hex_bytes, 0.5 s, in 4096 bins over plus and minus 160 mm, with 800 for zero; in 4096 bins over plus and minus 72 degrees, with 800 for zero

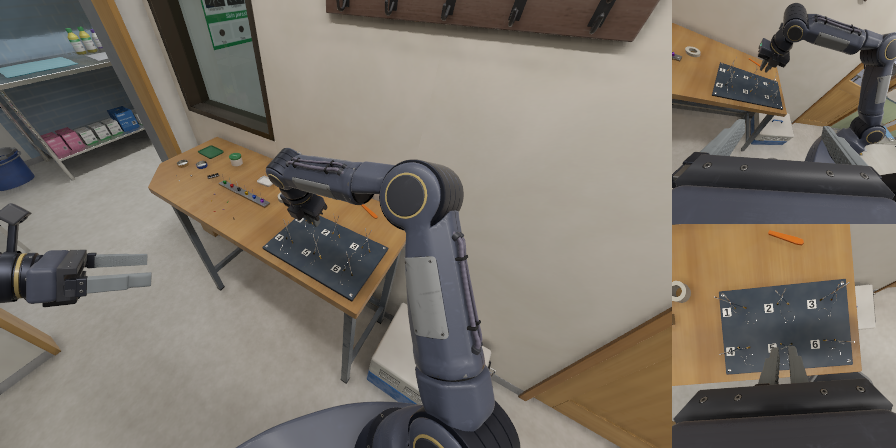R -65 532 558, 18 95 27, 83 0 -56, 13. L -333 377 275, 79 45 42, 60 -44 -67, 110. Camera 1558, 0 70 71, 100 0 0

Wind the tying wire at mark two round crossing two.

8C187B9DC89B881691E2B8007FC7FF800800800000
